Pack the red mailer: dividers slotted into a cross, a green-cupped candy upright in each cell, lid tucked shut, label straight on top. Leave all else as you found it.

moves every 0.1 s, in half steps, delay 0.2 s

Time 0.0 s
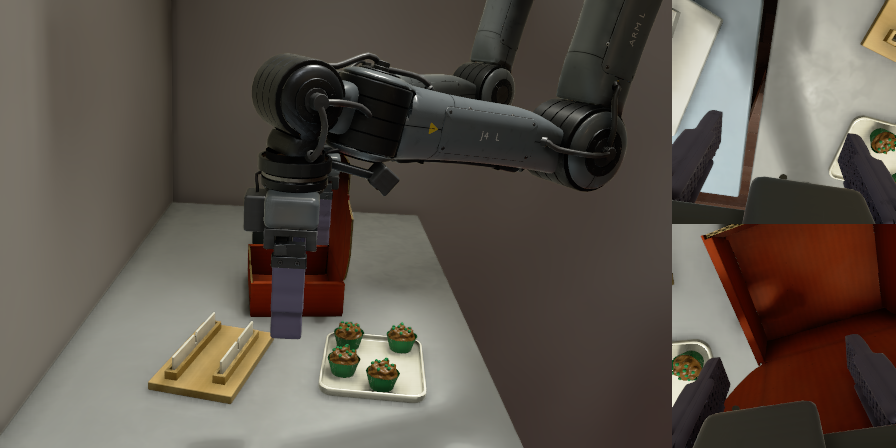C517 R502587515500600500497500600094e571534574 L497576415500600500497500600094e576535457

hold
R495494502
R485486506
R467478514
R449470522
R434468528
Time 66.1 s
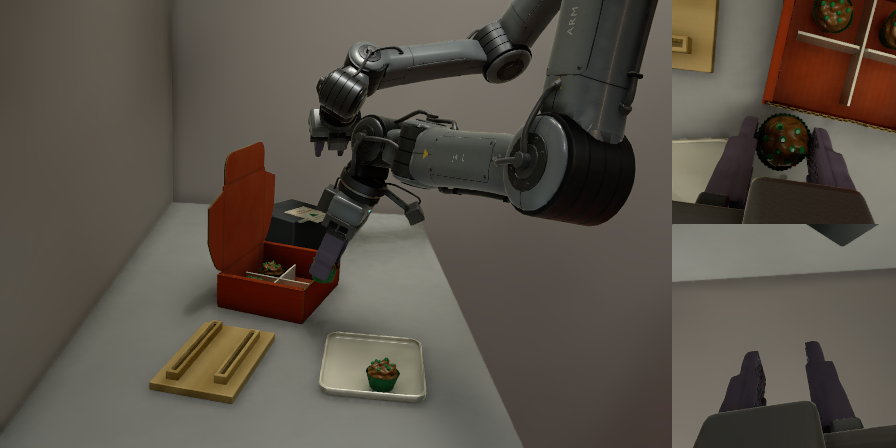C517 R504572603491562578402506483034e583518599 L503597506467594509528500596041e558535423

L483500588500504500500
L487500567
L491500541502502500500
L497500518
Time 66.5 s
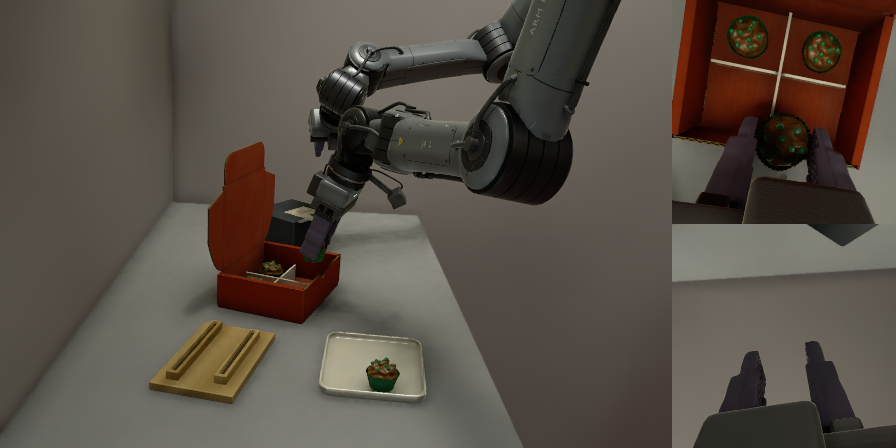C517 R503572603491562578402506483034e583518599 L499597526467594510530501595041e552534440

hold
hold
hold
L496512499
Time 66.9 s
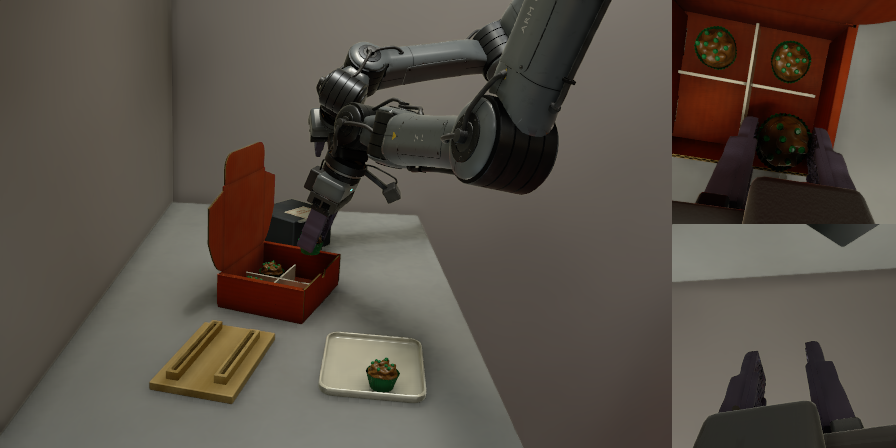C517 R503572603491562578402506483034e583518599 L498597530467594511531500595041e552534443

L494528501
L496548501
L496560501
L498556500
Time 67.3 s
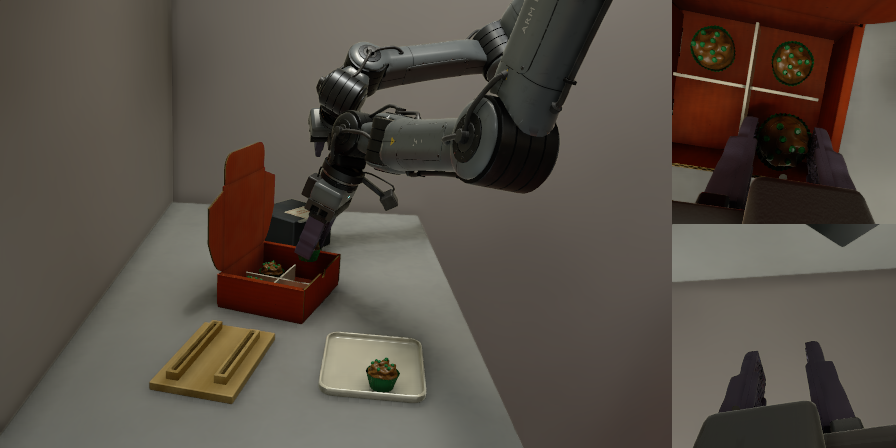C517 R503572603491562578402506483034e583518599 L497603530467594511531500595041e553534445

L498544500
L500528500e494498509
L500514500500500500507
hold
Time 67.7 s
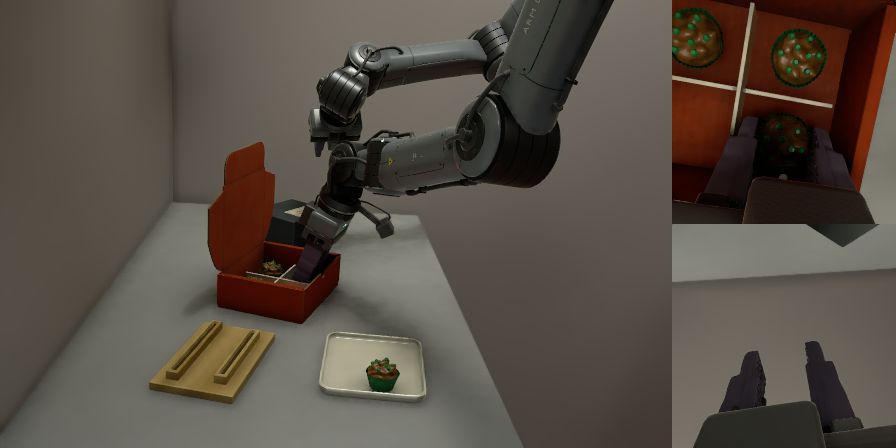C517 R504572603491562578402506483034e583518599 L497613530467594511531500595041e553534448

L500502500
hold
hold
hold
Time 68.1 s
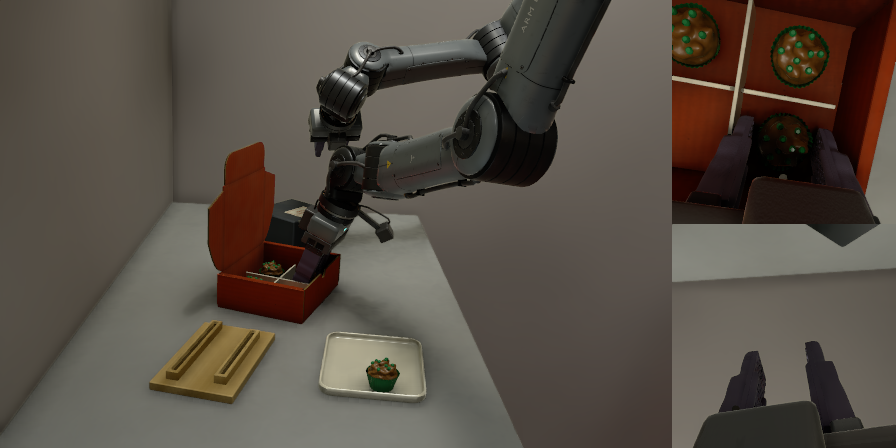C517 R503572603491562578402506483034e583518599 L497614530467594511531500595048e553534448

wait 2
L500490500
L500478500
L500458498
L503442496500500500506
L507438485
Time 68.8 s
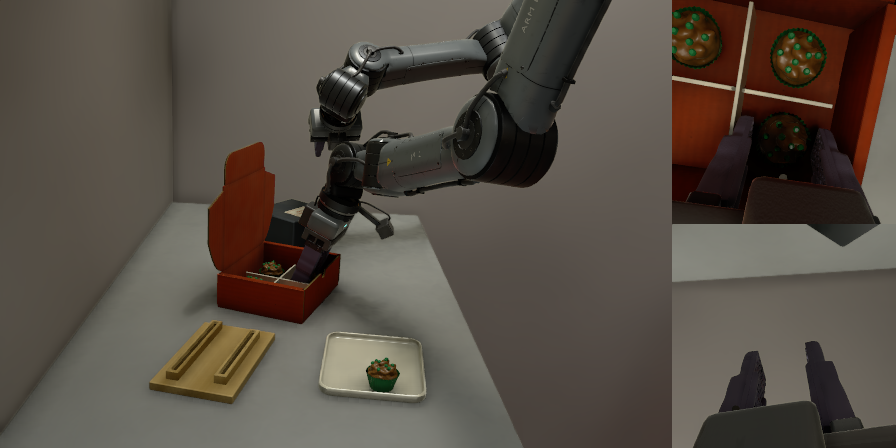C517 R503572603491562578402506483034e583518599 L497611530467594511531500595048e553534446

L514446466498498500500
L526466441
L535486421500498500500
L540498407500496500500
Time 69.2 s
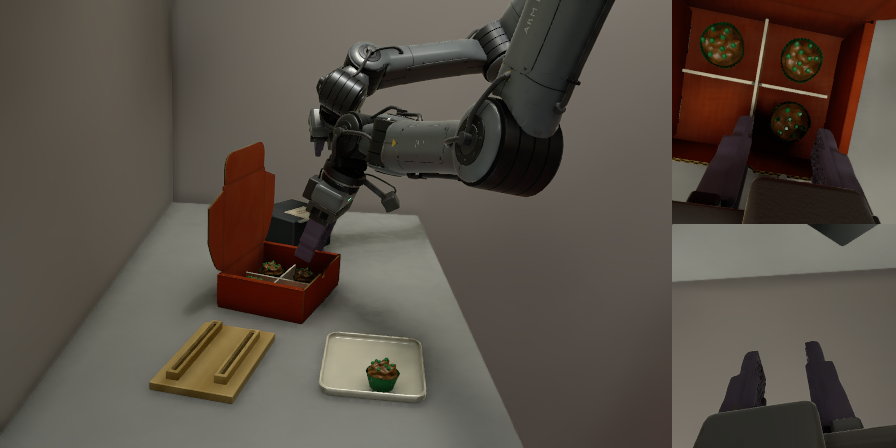C517 R503572603491562578402506483034e583518599 L499598525467594510530500595054e553535435

L540502407
L539502409500496500500
L540502407
L540502405500498500500
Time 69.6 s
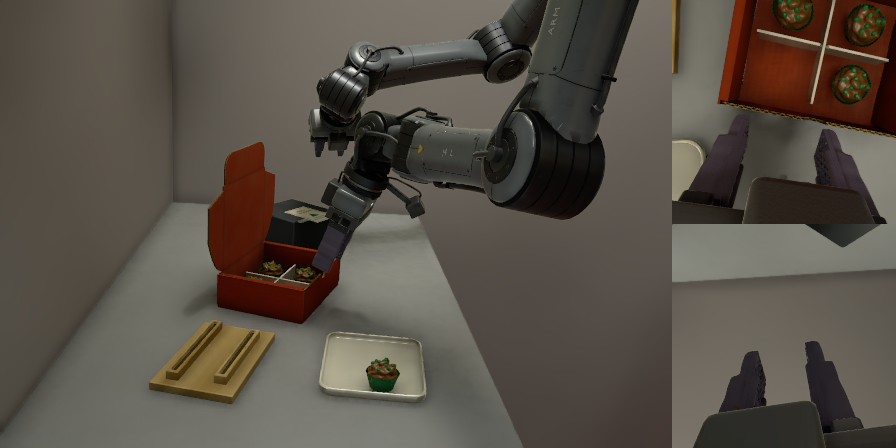C517 R503572603491562578402506483034e583518599 L508597505467594510528500596054e560534415

L540502405500498500500
L540500407498496500500
L539500409e528458417
L540502407500496500500e534452418
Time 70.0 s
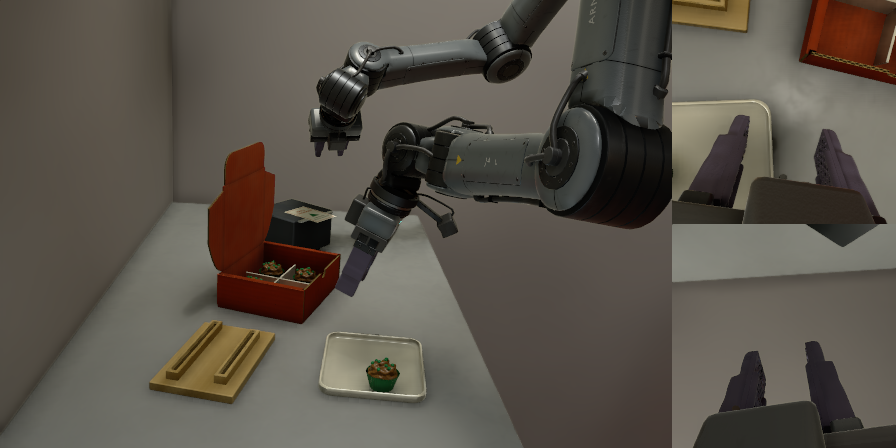C517 R504572603491562578402506483034e583518599 L517597484467594509526500597054e567527395

L540502407e535446423
L539502411500498500500e528442428
L534500418500498500500
L524500439
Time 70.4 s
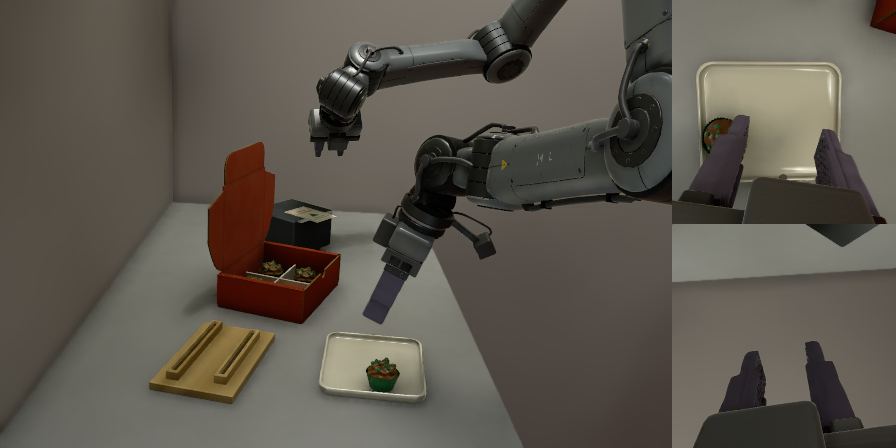C517 R504572603491562578402506483034e583518599 L526597464467594508524500597054e574515378

L517500460500498500500
L507502481
hold
hold
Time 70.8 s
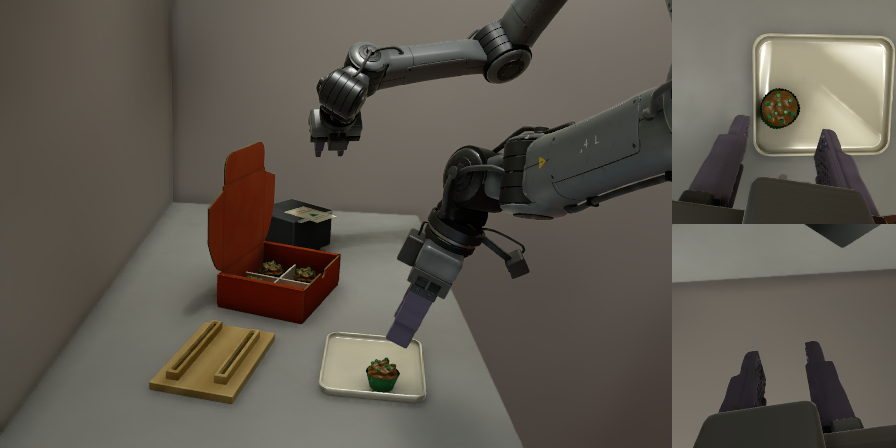C517 R503572603491562578402506483034e583518599 L531597452467594508522500597054e576508371

hold
L494510501
L487524504
L479540507
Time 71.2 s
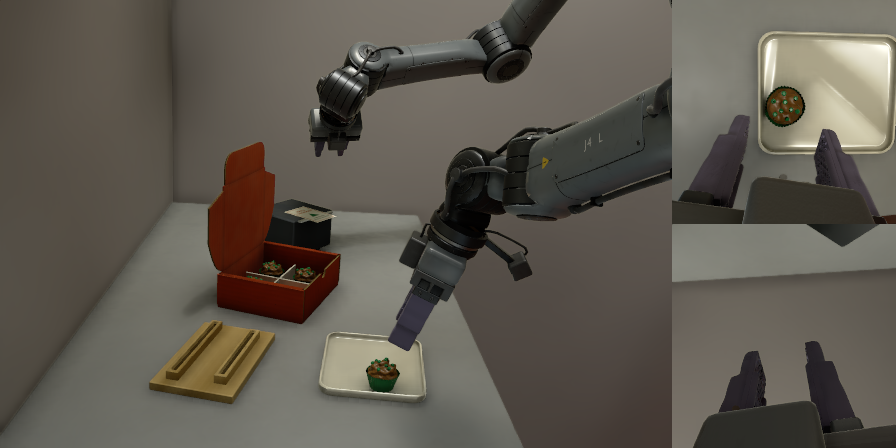C517 R504572603491562578402506483034e583518599 L530598452467594508522500597054e576508371

L476552508
L481552505
L491546503
L498534500
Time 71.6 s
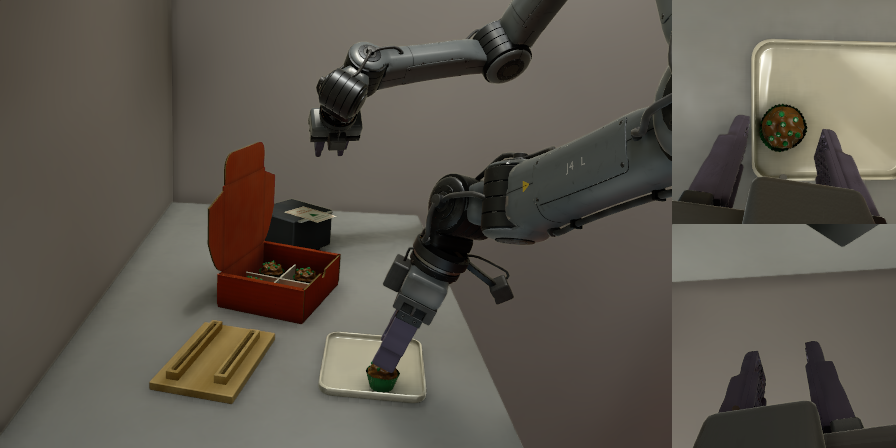C517 R503572603491562578402506483034e583518599 L526609453466594508522500597054e577514376

L500520500
L500508500
hold
L500500500
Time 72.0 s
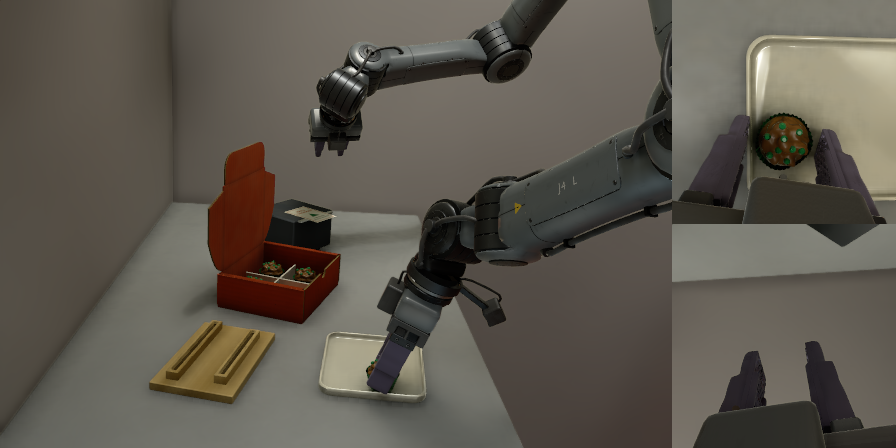C517 R503572603491562578402506483034e583518599 L526614453467594508522500597054e577516379

L500500500500500500497
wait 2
L500500500500500500497
L500500500500500500497
L500500500500500500497
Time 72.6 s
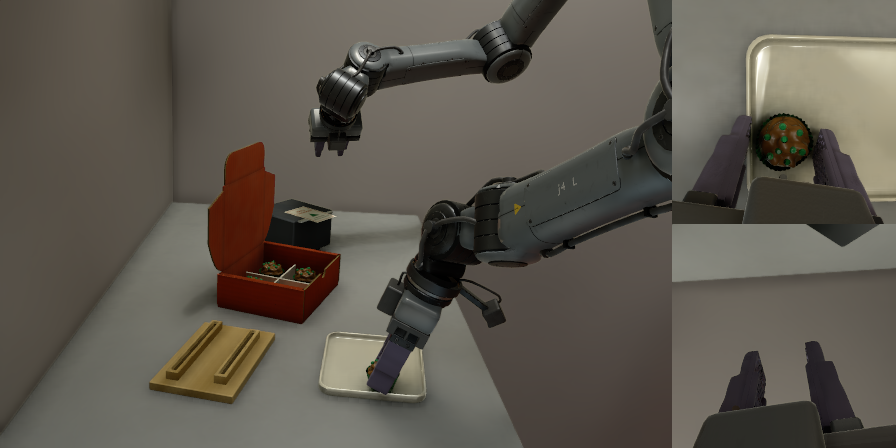C517 R503572603491562578402506483034e583518599 L526614453467594508522500597049e577516379

L500500500500500500497
L500500500500500500497
L500500500500500500497
L500500500500500500497
